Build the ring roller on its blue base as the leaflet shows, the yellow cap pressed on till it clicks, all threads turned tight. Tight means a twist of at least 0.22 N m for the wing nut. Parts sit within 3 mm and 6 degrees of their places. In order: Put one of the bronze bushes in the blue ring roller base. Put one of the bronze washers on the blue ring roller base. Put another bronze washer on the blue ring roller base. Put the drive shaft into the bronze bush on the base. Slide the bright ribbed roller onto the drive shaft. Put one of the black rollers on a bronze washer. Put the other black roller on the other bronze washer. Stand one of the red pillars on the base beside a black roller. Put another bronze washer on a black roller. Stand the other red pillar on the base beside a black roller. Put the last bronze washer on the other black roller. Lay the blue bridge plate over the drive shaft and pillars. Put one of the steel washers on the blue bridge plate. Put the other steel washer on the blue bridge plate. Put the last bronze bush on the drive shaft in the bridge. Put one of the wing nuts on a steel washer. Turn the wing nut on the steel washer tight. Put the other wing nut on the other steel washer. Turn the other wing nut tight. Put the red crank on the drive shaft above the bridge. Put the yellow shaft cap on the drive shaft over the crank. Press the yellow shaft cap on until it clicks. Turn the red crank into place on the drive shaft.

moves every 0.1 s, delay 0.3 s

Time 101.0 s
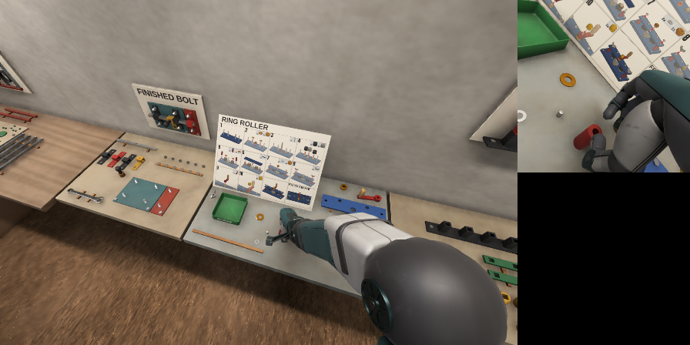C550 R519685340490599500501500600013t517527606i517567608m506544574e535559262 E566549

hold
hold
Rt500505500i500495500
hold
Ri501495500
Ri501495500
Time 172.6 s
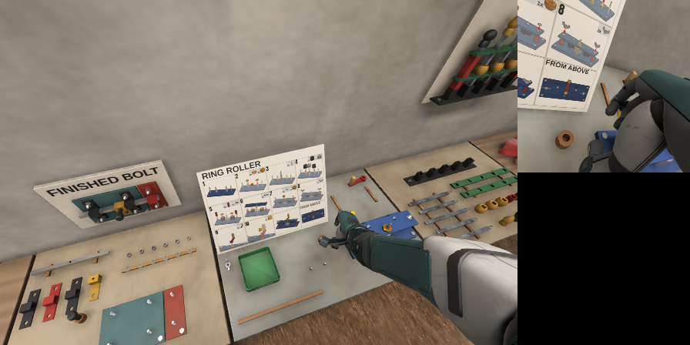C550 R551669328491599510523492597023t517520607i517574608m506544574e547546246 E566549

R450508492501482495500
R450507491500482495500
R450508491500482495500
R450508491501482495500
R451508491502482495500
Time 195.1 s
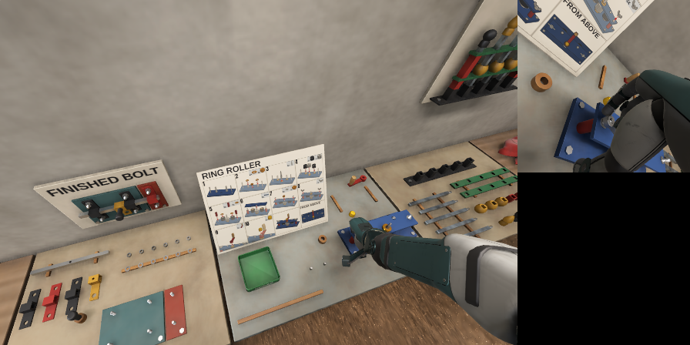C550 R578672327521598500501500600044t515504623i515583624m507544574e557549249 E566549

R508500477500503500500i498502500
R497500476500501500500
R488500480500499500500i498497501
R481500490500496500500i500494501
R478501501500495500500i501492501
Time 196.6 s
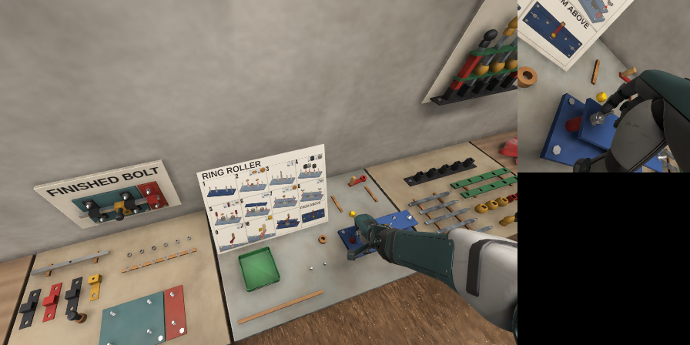C550 R583673327521598499505500600047t515504623i517588624m507544574e559549249 E566549

R483500486499497500500i499496500
R478500497499495500500i500494500
R480501509500495500500i501493500
R485501518500495500500i503494500
R496501524i503498500
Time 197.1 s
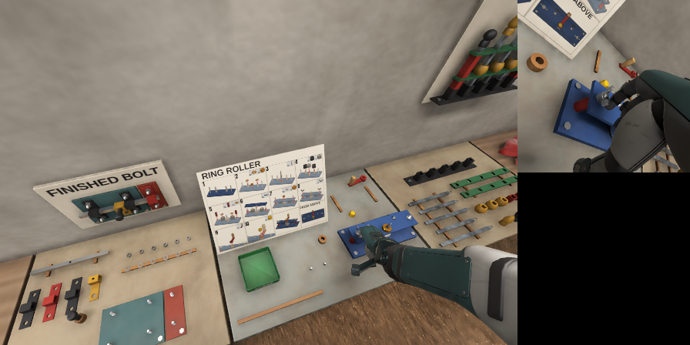C550 R579673318521598499504500600049t515504623i512593623m507544574e556546245 E566549

R507501524500500500500
R517500515500503500500i501503501
R522500504500505500500i500505501
R520500491500505500500i499506500
R515500481500504500500i499504500
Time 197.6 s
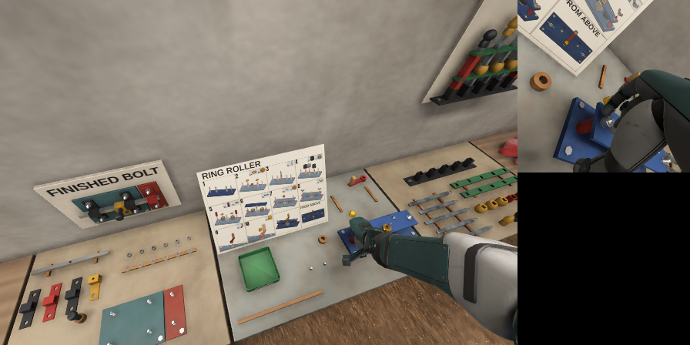C550 R579673328521598500502500600045t515504623i517584624m507544574e557549250 E566549

R504500476
R495500476i498499500
R485500483500498500500i498496500
R479500493500496500500i499494500
R479501505500495500500i501492501
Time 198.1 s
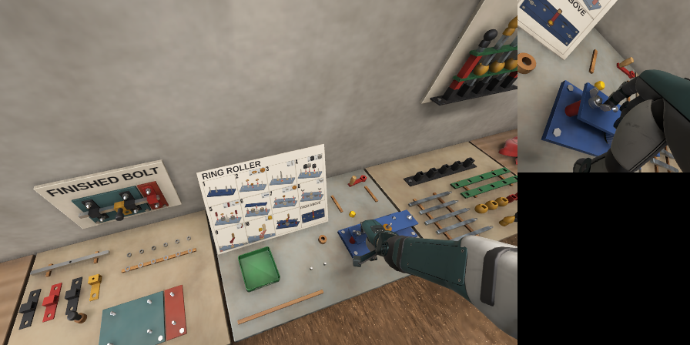C550 R583673319521598499507500600050t515504623i515595624m507544574e558547246 E566549

R482501516499495500500
R493501524i503497500
R504501524500499500500i502501500
R514500517500502500500
R520500509500504500500i500505500
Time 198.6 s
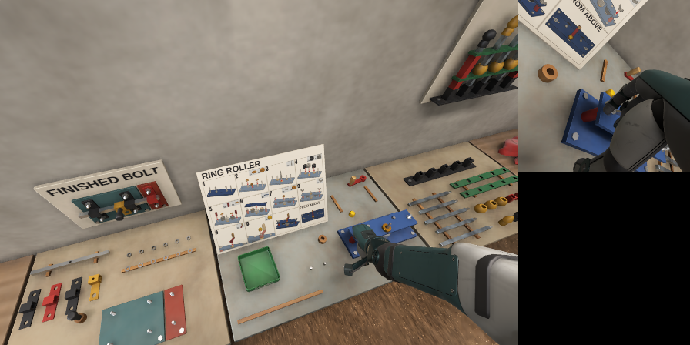C550 R576673323521598500500500600045t515504623i515585624m507544574e556548248 E566549

R518500500501504500500i499506500
R513500493501503500500i499506500
R508500490500502500500i498504500
R506500489
R504500488500501500500i498498499
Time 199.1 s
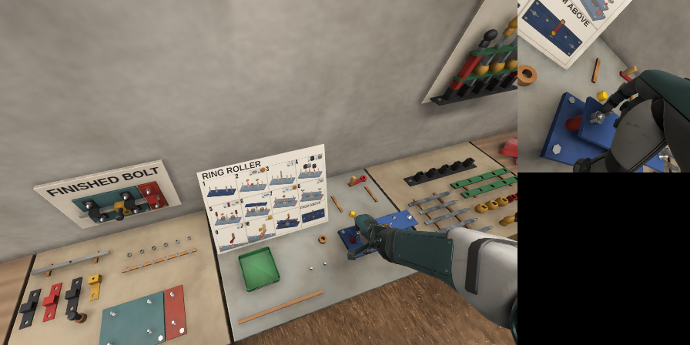C550 R582673327521598499505500600047t515504623i517589624m507544574e558549249 E566549

R502500486i498496500
R500500486500501500500i498493500
R498500487i498489501
R497500488i498485501
R496499489500500500500t499500500i499481502
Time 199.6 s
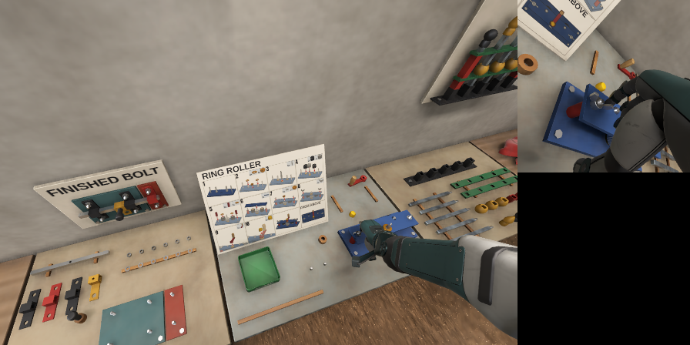C550 R584673322521598499506500600052t515504623i516599623m507544574e558548247 E566549

Rt501500500i500478502
R497499493t501500500i502475502
R497499493t501500500i503472502
Ri503469502
Ri503467501
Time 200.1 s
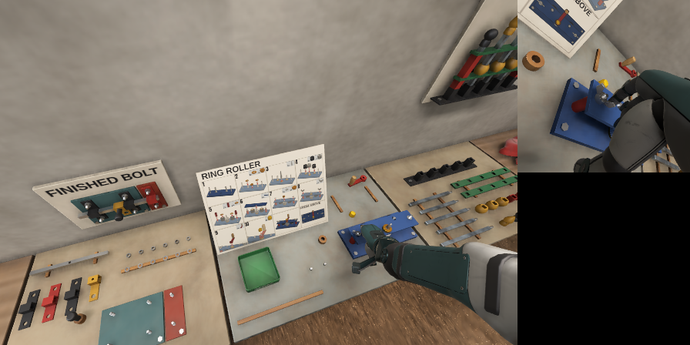C550 R583673319521598499507500600054t515504623i513603621m507544574e558547245 E566549

Ri503465500
Ri503464499
Ri504463499
Ri504462498
Ri504461498
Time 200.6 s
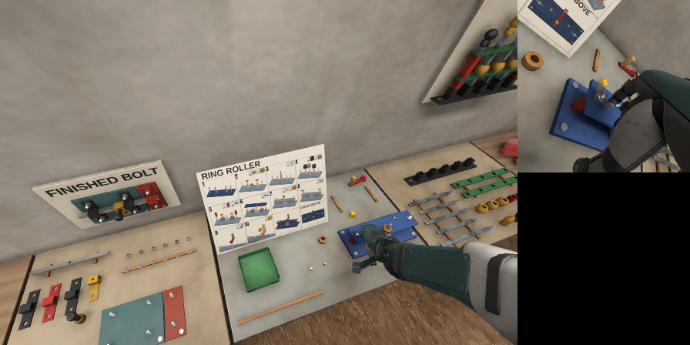C550 R583673319521598499507500600052t515504623i514599622m507544574e558547245 E566549

Ri504460497
Ri504460496
Ri504460496
hold
Ri503461495
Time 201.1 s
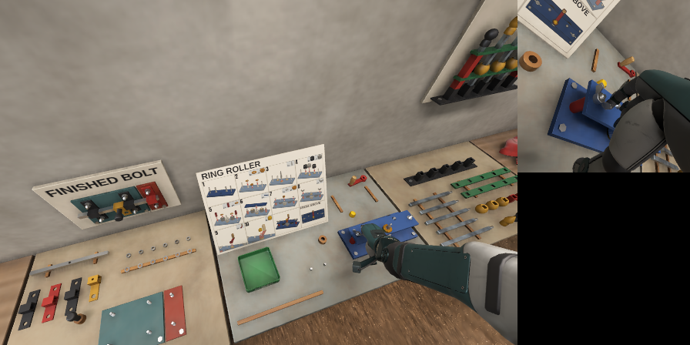C550 R583673320521598499507499600050t515504623i516595623m507544574e558547245 E566549

Rt499500500
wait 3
Ri503461495
hold
hold
R499499500
R503496508
R502491506
R500486500i502474495
R500480496500501500500i501481496
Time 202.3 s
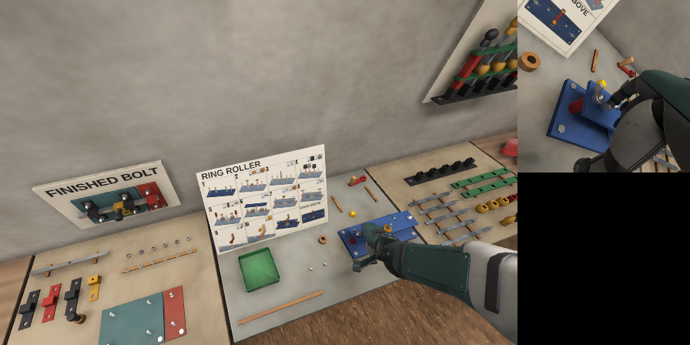C550 R584673322521598499507499600045t515505623i516586624m507544574e559548247 E566549

R505478497501502501500t501501498i500504495
R524490500501507501500t502508492i499514487
R542502501501511502500t501511484i499515488
R550510500501513502500t501511486i500506492
R551512500502513502500t500510490i500496498
